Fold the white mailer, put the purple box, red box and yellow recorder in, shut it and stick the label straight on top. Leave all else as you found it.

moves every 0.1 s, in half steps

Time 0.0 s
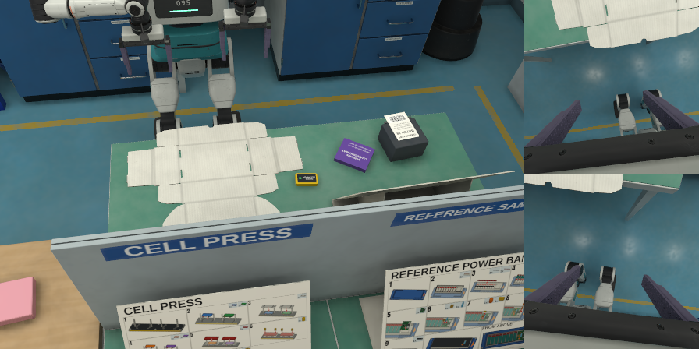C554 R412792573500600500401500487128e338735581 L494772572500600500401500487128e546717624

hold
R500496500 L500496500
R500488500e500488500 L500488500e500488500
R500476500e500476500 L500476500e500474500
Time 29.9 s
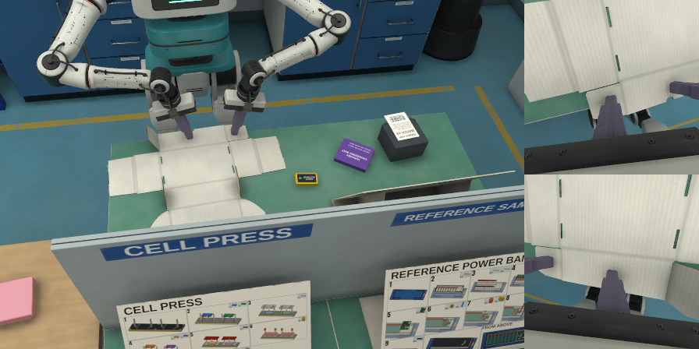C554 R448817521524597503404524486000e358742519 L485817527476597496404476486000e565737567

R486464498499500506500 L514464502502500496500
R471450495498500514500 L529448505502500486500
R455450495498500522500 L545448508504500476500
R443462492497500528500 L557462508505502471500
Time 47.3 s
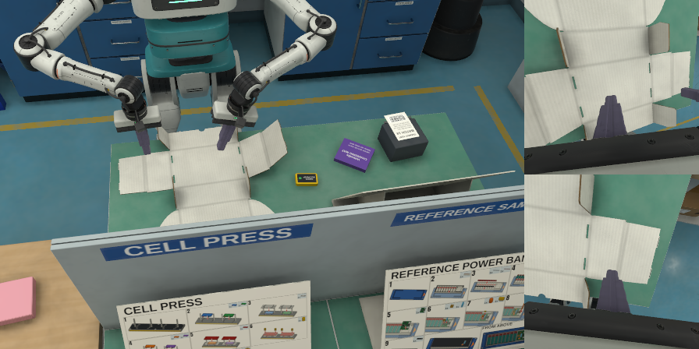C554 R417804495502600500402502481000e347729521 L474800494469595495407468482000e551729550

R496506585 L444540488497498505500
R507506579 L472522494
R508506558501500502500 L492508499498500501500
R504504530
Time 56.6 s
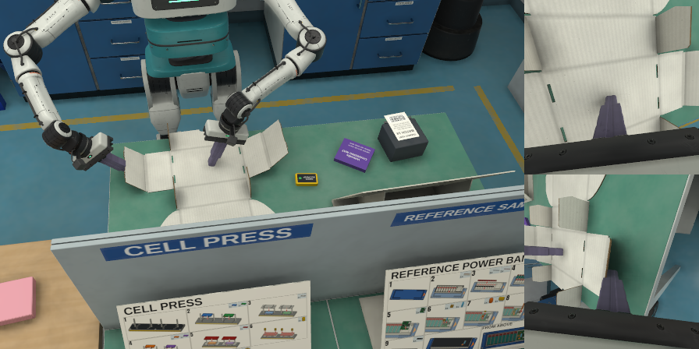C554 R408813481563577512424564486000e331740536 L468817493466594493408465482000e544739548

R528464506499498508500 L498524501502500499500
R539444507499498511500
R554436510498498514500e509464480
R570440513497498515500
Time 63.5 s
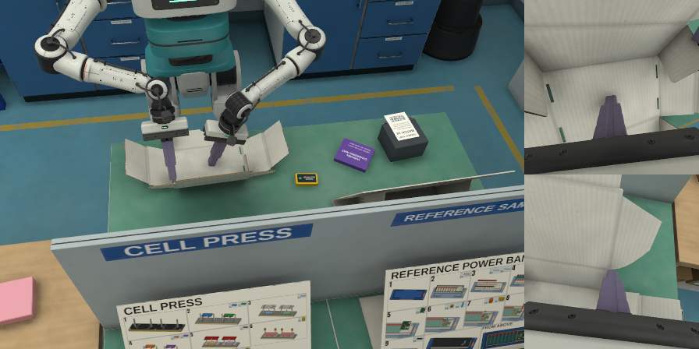C554 R443796462511583445402500481000e364726514 L468817493466594493408466482000e544738548

R511524443511500501500
R507482464511500501500
R502436483
R500426500504500502500
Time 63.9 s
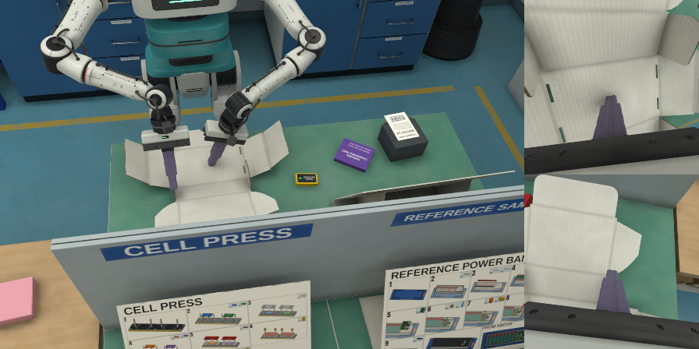C554 R444793453510584447402500481000e367723512 L468817493466594493408466482000e544738548

R497444515510500502500
R491472546525500506500e494470499
R481494579539500507500e497476500 Le496510501
R478502607550500508500e497486500 Le494510499
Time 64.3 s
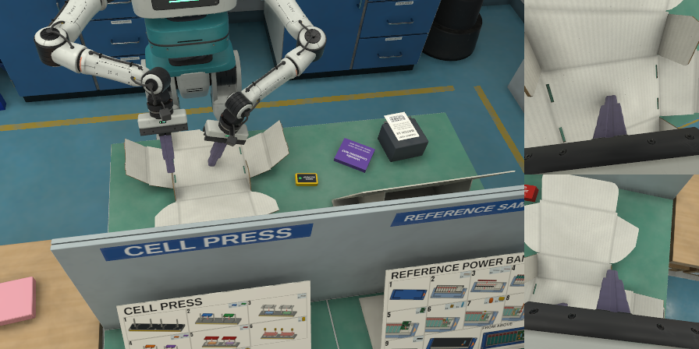C554 R442784463507592462402500481000e366717512 L468817493466594493408466482000e544738548

R476508624556500512500e498496501 Le496512501
R476510630552500510500e494504499
R476512630545500508500e487510503
R474516628535500508500e481512505
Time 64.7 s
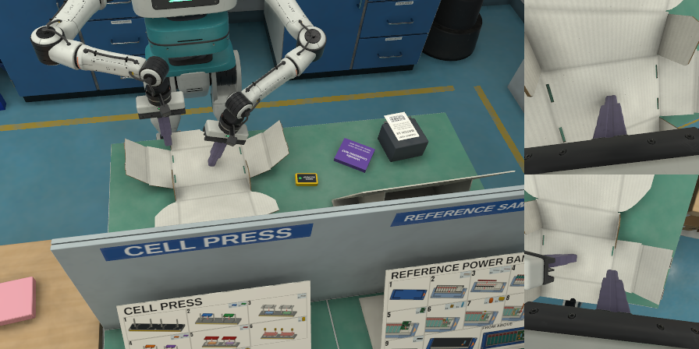C554 R437785491501600497402501481000e364717513 L468817493466594493408466482000e544738548

R475520625528500506500e475512507
R475522622524500504500
R474522618521500504500
R479524604517500505500
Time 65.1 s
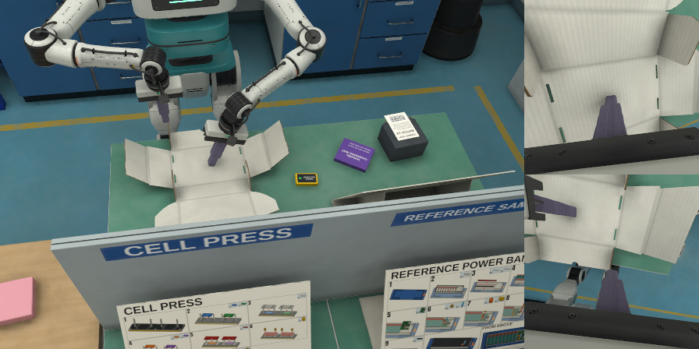C554 R431789517498599514402500480000e358720515 L468817493466594493408466482000e544739548

R485528584514500504500
R492532547510502502500
R495534517
R498522501503500500500
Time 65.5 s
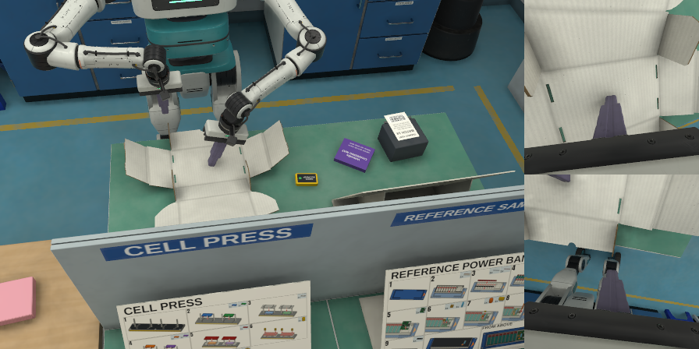C554 R429795530496598520402500481000e357725516 L468817493466594493408466482000e544739548

hold
hold
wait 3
R501502494
R501504494
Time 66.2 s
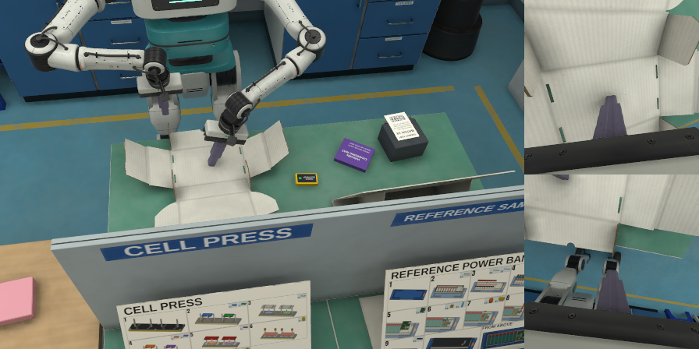C554 R429796529496598520402500481000e357725516 L468817493466594493408466482000e544739548

hold
R500502497
hold
R500504497
R499522498
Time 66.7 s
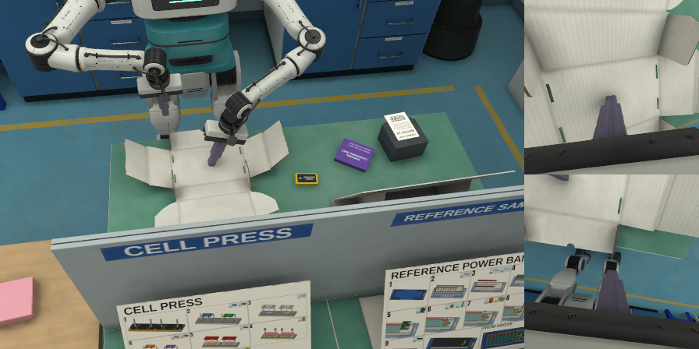C554 R429797529496598520402500481000e357725516 L468817493466594493408465482000e544739548

R500542500
R501554502
R501556502e501518502
R500554500500502500500
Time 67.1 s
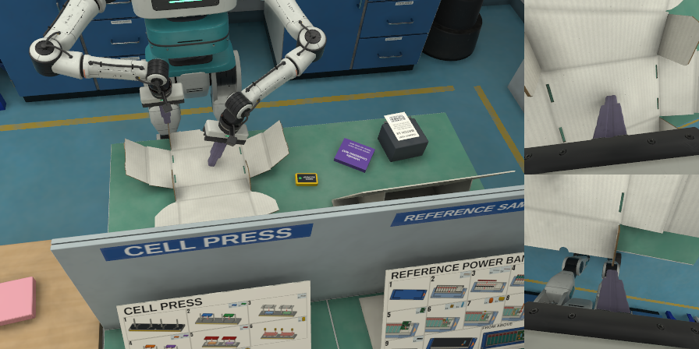C554 R429808530496598520402500481000e358730516 L468817493466594493408466482000e544739548

R502546499
R502522493
R503498482
R502486480503500500500
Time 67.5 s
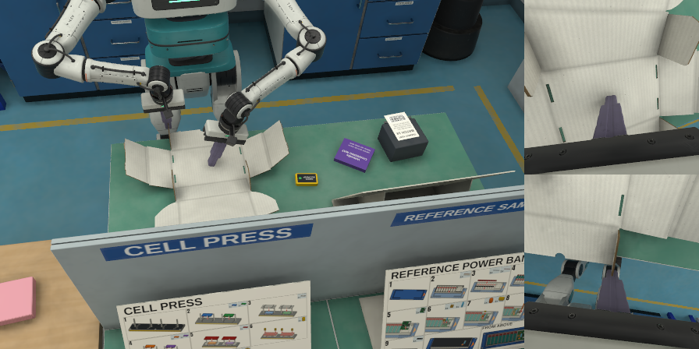C554 R430811528496598521402500481000e359732516 L468817493466594493408466482000e544739548

R502482483506500501500
R503480482507500499500
R504480479508500501500
R504478476518500503500
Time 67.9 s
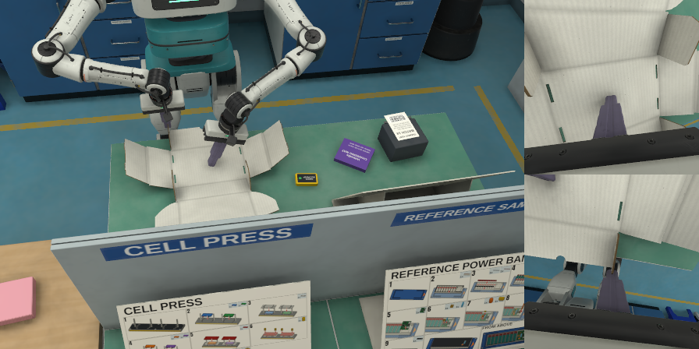C554 R430807525495596527402500481000e360730515 L468817493466594492408465482000e544739548

R506476475528500506500
R504478473528500506500
R506480472521500504500
R506480469515500503500
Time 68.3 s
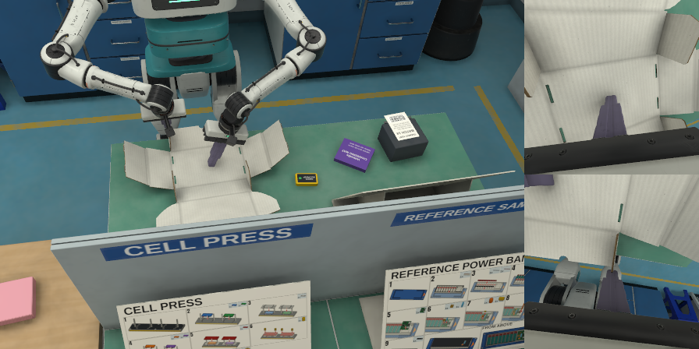C554 R431802521491589546402500481000e366731514 L468817492466594492408465482000e544739548

R507478464508502501500
R508480455497502500500
R508486450485500497500
R509494447476500496500
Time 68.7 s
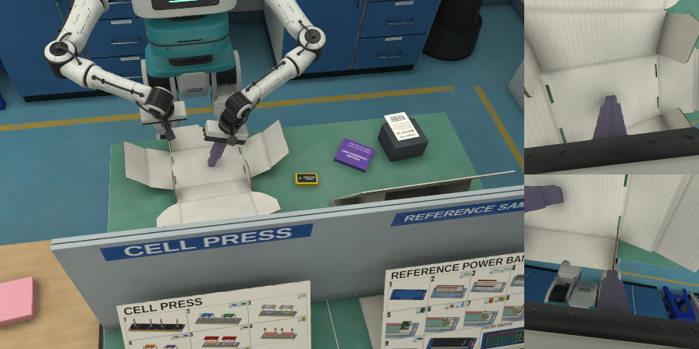C554 R433797513492590544402500481000e370729512 L468817492466594492408465482000e544739548

R507502445473500496500
R507508445473502496500e496480498
R508512450476502496500
R506516457479500496500
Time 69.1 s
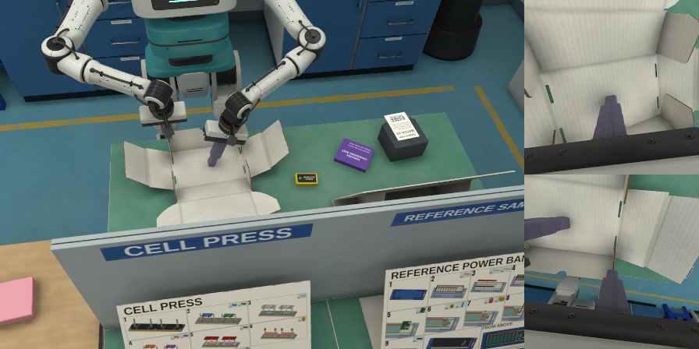C554 R435797504495596528402500481000e369725512 L468817492466594492408465482000e544739548

R504518463482500497500
R502518473488500497500
R500514484494500499500
R501514492
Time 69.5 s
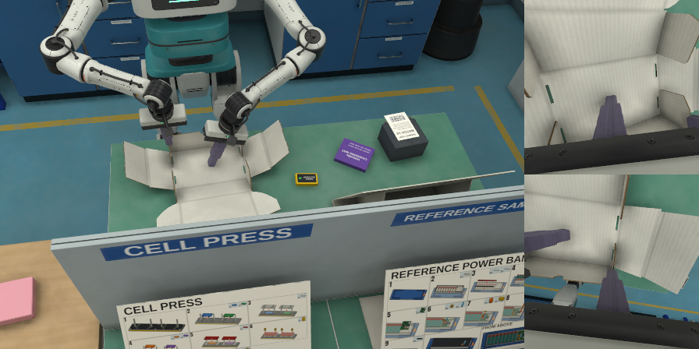C554 R435798499496598520402500481000e368724512 L468817492466594492408465482000e544739548

R501514492
hold
hold
hold
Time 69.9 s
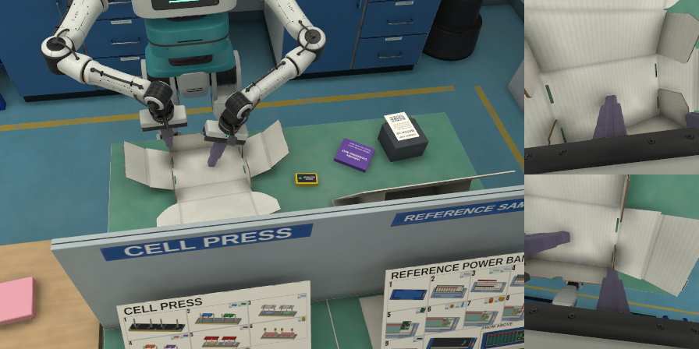C554 R435799498496598520402500481000e369725512 L468817492466594492408465482000e544739548

R498510501 L501498507504500499540
L502466506504500499540
L503420500502500499540
L505386496499502498540
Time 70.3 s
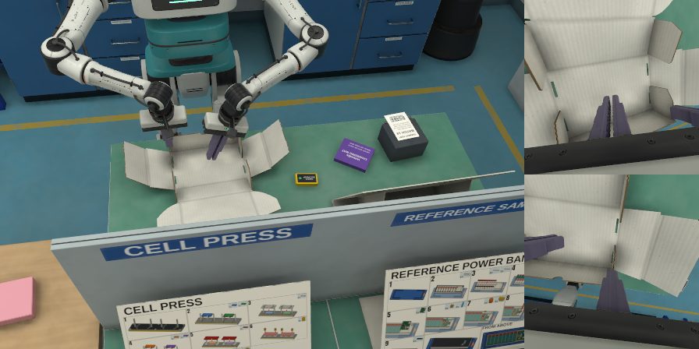C554 R435799498497598520402500481000e369725512 L468805493467594493408466482017e545735548

L512390498495514494540e511438494
L521412504490528485540e505440493
L531444506486544476528e502452496
L537470508481558469500e500460497
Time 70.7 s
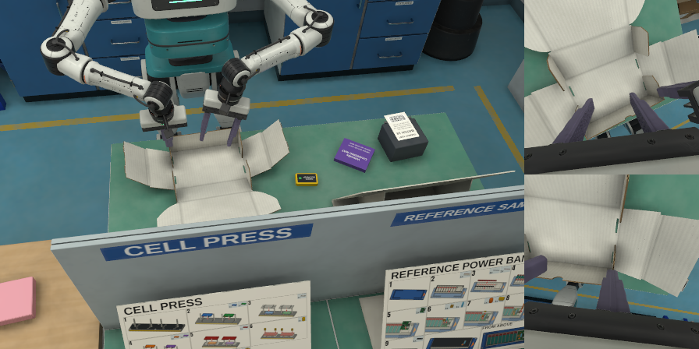C554 R435799498497598520402500481000e369725512 L474789494478597491403478508074e547723547

L540484509480564465500
L543486509478566463500
L542486507477566465500
L542486507477566465500
